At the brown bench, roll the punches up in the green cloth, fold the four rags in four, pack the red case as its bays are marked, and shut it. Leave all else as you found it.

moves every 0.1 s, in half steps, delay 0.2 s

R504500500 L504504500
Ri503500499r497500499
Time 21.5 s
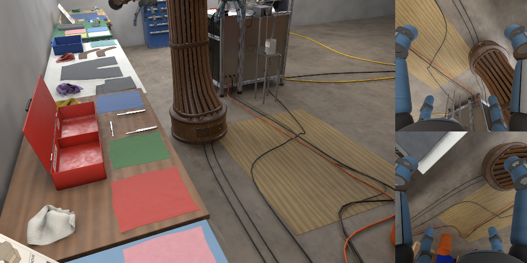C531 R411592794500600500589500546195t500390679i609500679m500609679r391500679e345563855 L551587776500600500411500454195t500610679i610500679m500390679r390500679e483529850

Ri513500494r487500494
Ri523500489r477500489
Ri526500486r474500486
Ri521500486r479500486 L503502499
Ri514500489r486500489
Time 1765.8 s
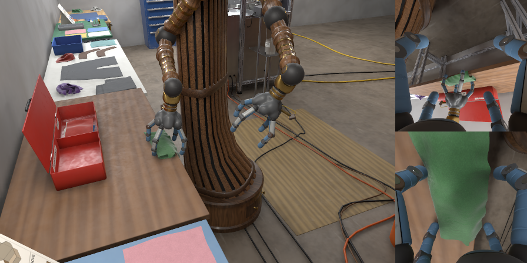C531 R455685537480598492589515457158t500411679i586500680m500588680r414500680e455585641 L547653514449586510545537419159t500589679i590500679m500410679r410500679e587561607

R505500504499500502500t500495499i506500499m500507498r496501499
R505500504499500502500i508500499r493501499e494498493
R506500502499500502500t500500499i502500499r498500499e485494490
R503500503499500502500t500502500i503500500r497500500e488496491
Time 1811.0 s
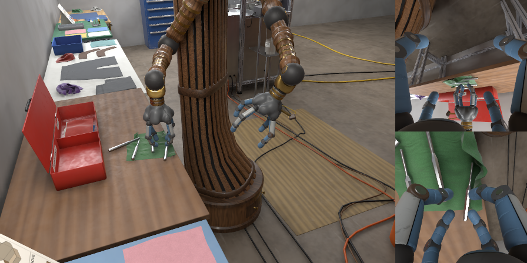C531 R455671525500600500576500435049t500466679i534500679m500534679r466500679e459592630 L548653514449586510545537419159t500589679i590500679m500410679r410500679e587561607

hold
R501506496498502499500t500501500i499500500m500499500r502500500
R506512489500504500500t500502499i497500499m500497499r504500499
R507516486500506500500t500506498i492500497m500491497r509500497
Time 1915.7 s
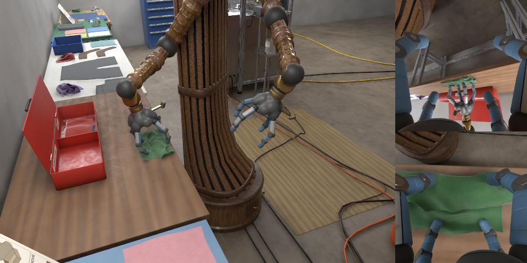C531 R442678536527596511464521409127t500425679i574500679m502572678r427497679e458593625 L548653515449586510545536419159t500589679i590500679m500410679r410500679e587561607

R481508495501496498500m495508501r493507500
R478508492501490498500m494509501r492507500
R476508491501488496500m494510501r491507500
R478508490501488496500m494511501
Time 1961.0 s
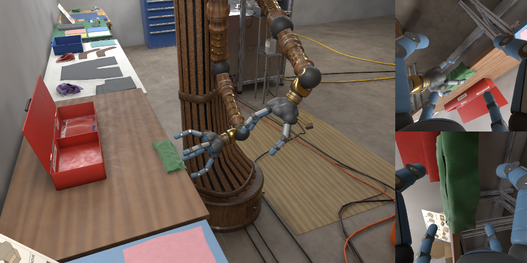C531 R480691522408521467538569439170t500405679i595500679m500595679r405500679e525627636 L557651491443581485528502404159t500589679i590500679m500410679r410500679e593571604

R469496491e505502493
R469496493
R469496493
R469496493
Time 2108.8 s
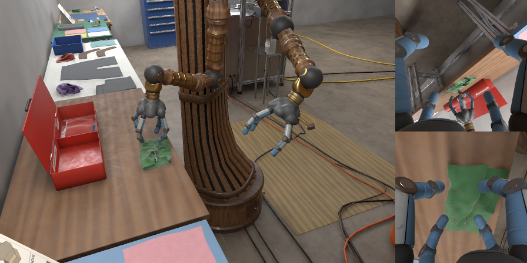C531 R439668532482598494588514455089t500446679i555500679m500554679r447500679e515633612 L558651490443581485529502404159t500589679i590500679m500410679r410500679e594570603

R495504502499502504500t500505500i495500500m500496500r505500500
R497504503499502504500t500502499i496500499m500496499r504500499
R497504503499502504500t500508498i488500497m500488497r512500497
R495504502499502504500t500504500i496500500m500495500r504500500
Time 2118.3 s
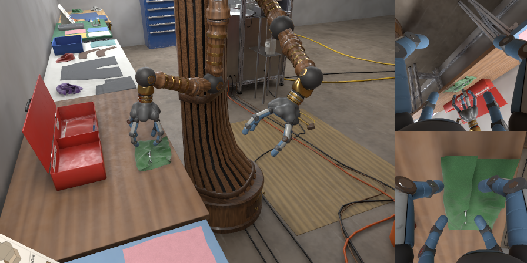C531 R435669527489599497586508450095t500443679i557500679m500557679r443500679e513634598 L558651490443581485529502404159t500589679i590500679m500410679r410500679e594571603

hold
hold
R492512499501500498500
R484526496
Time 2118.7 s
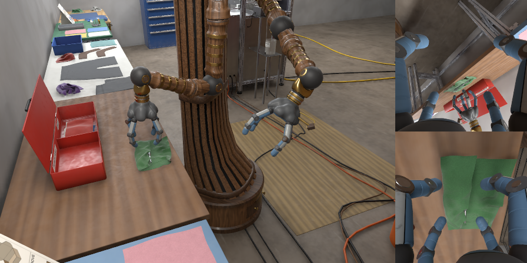C531 R435668528493600498587505450103t500439679i562500679m500561679r439500679e513634594 L558651490443581485529502404159t500589679i590500679m500410679r410500679e594571603

R483532494501502496500
R485530494
R490524498
R497520503500500500500
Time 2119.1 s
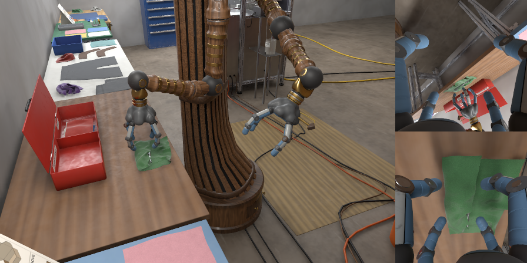C531 R432673527495600499586503450103t500439679i562500679m500561679r438500679e512634591 L558651490443581485529502404159t500589679i590500679m500410679r410500679e594571603

R500518504
R501518503
R499516502
R499510502
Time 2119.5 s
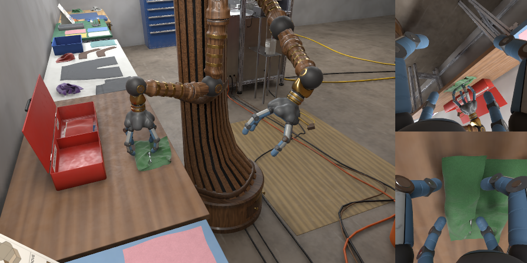C531 R431678526496600499586503450103t500439679i562500679m500561679r438500679e512634590 L558651490443581485529502404159t500589679i590500679m500410679r410500679e594571603

R499508502
R499508502
hold
hold
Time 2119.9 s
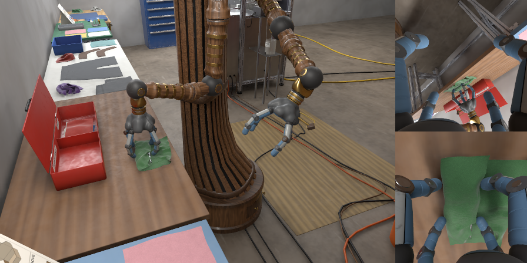C531 R431681526496600499586503450103t500439679i562500679m500561679r438500679e512634591 L558651490443581485529502404159t500589679i590500679m500410679r410500679e594571603

hold
R503506503m501501501
R509506505499498502500i500501501
R512506507
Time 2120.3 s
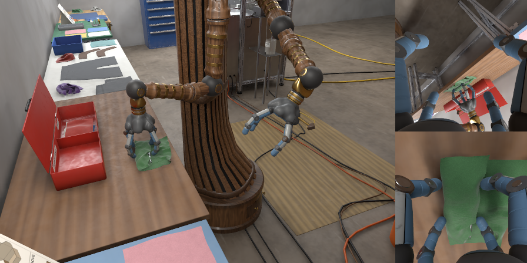C531 R431681526497600499586502450103t500439679i562500678m500561678r438500679e512634591 L558651490443581485529502404159t500589679i590500679m500410679r410500679e594570603

R514506509499498502500m502503501
R514506509499498502500i503503501m502504501
R514506507499498502500i505503501m503505501
R514506507i506504501
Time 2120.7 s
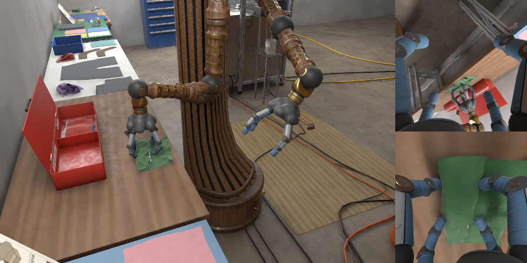C531 R433681526497600499587503451101t500438679i558498678m499559678r438500679e513634593 L558651490443581485529502404159t500589679i590500679m500410679r410500679e594570603

R514506507500498500500i507504501m503506501r501501500
R514506507i508504501
R514506507499498502500m503506501
R514506509499498502500i508503501m503506501
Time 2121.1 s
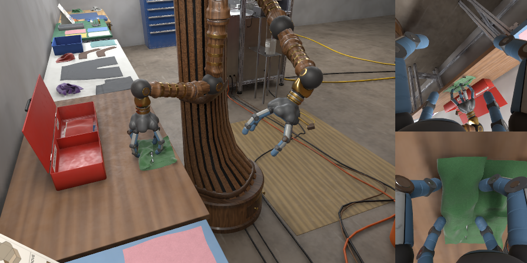C531 R436681527497600499588503452102t500438679i558500678m499560678r438500679e513634597 L558651490443581485529502404159t500589679i590500679m500410679r410500679e594570603

R514506509m503506501
R514506507500498500500i508502502m503506502
R514506507500496500500
R514506507m502506502
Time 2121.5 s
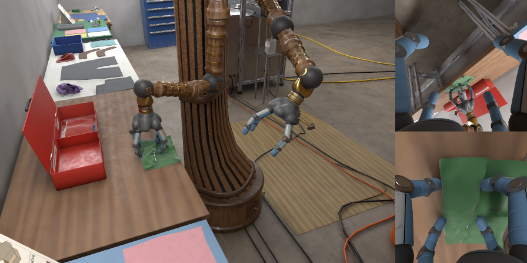C531 R439681528496600499588503453103t500438679i561501678m500561678r438500679e514634600 L558651490443581485529502404159t500589679i590500679m500410679r410500679e594570603

R514506507499498502500i506501501m502506501
R514508509499498502500
R514508509499498502500
hold
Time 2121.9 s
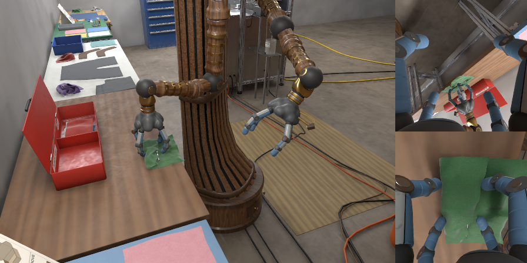C531 R441681529497600499589502454104t500438679i562501679m500562679r438500679e514634603 L558651490443581485529502404159t500589679i590500679m500410679r410500679e594570603

hold
hold
hold
hold
hold
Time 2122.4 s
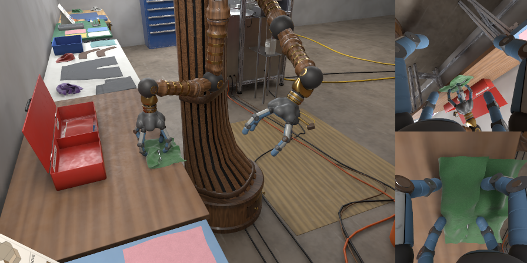C531 R443681529497600499589502455104t500438679i562500679m500562679r438500679e514634605 L558651490443581485529502404159t500589679i590500679m500410679r410500679e594570603

Rm503505500
R505506504499498502500
R511506506499496502500
R512506507499494502500
R512506507m502503501e508498514
R512506507499496502500
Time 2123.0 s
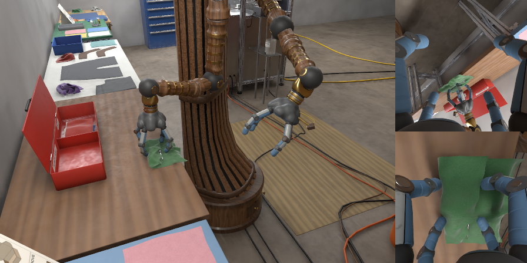C531 R444681530497600499590503457105t500438679i562500679m501563679r438500679e514634606 L558651490443581485529502404159t500589679i590500679m500410679r410500679e594570603

R512506507
R512506507497498501500i505502501m502503501
R511506506497496501500
R512508507m501503501
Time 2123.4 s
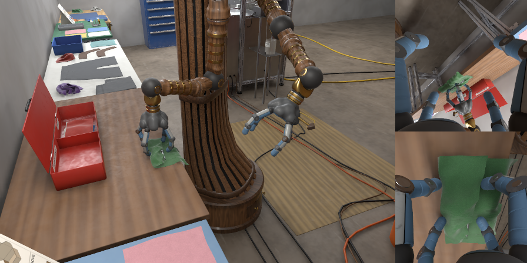C531 R446681530496600499591503459104t500438679i562499679m501562679r438500679e515633608 L558651490443581485529502404159t500589679i590500679m500410679r410500679e594570603

R512508507500496500500
R512506507i505503501
R512506507499498502500i505503501
R512506507499496502500
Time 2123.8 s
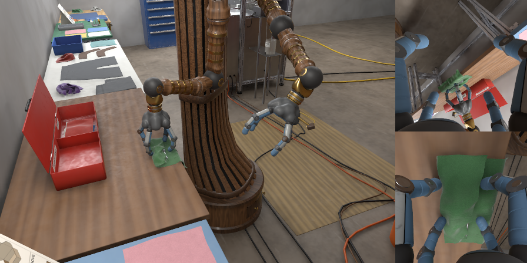C531 R448681531497600499592502462103t500438679i562499679m500561679r438500679e515633610 L558651490443581485529502404159t500589679i590500679m500410679r410500679e594570603

R512506507i505503501
R512506509499496502500m502505500
R512506507i505503501
R512506507499496502500m502506500
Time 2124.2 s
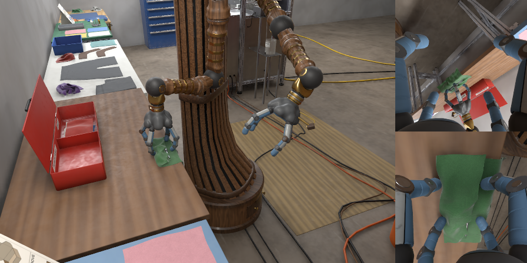C531 R451681531497600498593503463103t500438679i562500679m500561679r438500679e515633612 L558651490443581485529502404159t500589679i590500679m500410679r410500679e594570603

R512506507m501505501
R511506506498498499500
hold
hold
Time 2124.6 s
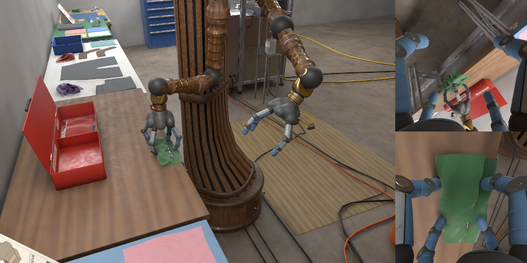C531 R453681532496600499594503466104t500438679i562500679m500562678r438500679e515632615 L558651490443581485529502404159t500589679i590500679m500410679r410500679e594570603

hold
hold
R502506505499500502500i505503502m501503501
hold
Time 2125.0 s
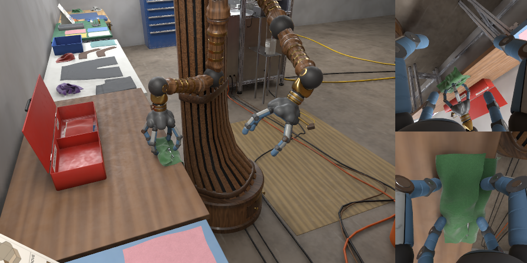C531 R453681532497600498594502466105t500438679i562500679m500563679r438500679e515632615 L558651490443581485529502404159t500589679i590500679m500410679r410500679e594570603

hold
hold
Rm502503501
Rm502502501
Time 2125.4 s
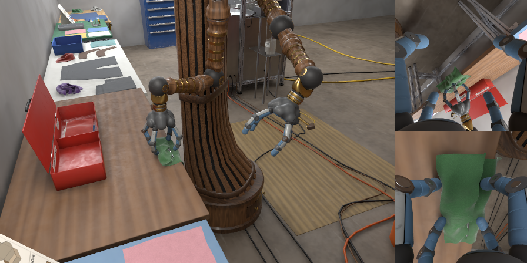C531 R453681532497600499594503466105t500438679i561500679m500563679r438500679e515632615 L558651490443581485529502404159t500589679i590500679m500410679r410500679e594570603

Ri506503501
hold
Rm502502500
Ri505504500
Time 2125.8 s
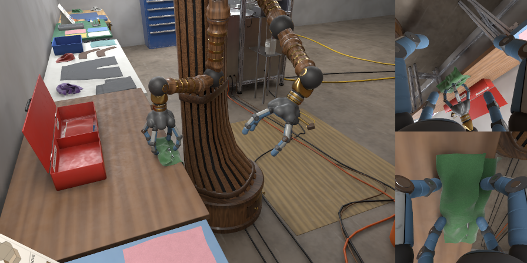C531 R453681532497600499594503466104t500438679i562500679m500562679r438500679e515632615 L558651490443581485529502404159t500589679i590500679m500410679r410500679e594570603

hold
hold
hold
Ri504503501
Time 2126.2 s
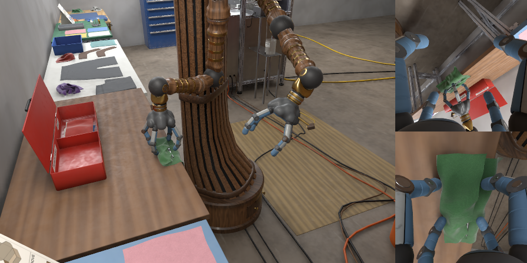C531 R453681532497600499594503466104t500438679i562501679m500562679r438500679e515632615 L558651490443581485529502404159t500589679i590500679m500410679r410500679e594570603

hold
Ri504502501
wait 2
R504506506499504502500
R505506508499508502500m502501501
R507506511499508502500i503502501
R507506511497508501500
R507508509500506500500m502503501
